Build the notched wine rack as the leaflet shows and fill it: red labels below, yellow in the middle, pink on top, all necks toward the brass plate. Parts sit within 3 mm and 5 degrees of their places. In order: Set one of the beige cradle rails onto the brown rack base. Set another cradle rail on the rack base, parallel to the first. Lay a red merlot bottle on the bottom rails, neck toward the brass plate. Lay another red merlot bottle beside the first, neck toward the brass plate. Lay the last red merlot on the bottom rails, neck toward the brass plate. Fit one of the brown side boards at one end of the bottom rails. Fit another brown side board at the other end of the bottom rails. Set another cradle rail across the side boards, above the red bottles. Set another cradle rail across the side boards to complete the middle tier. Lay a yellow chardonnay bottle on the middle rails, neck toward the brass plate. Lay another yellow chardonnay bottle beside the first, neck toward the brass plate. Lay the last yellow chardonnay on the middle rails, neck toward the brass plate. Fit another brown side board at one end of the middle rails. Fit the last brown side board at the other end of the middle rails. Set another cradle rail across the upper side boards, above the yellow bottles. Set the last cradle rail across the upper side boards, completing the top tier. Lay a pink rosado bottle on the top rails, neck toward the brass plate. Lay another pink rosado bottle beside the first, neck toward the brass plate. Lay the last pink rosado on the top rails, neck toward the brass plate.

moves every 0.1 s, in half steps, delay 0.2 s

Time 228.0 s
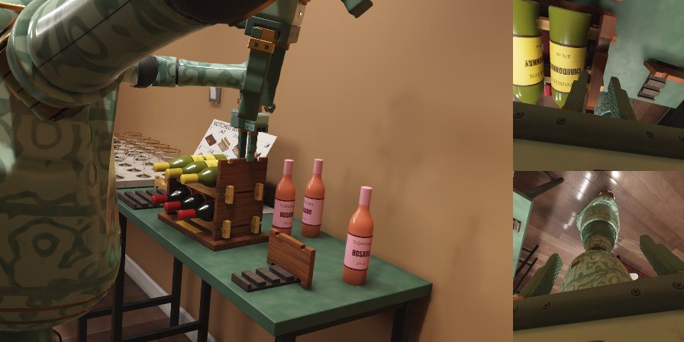C511 R500510407487599509484507401110e492480335 L498559597502600499558498418030e426506583

L517500484500538496500
L518500482500538496500
L519502480499540497500
L520504478499540497500
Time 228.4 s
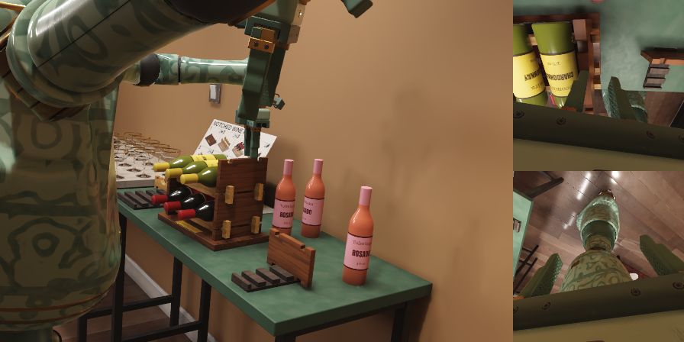C511 R500510407487599509484507401110e492480335 L502557594505600499535497407030e428506583

L521508475499538497500
L523514467501538498500
L526522457500538500500
L529528450501540503500
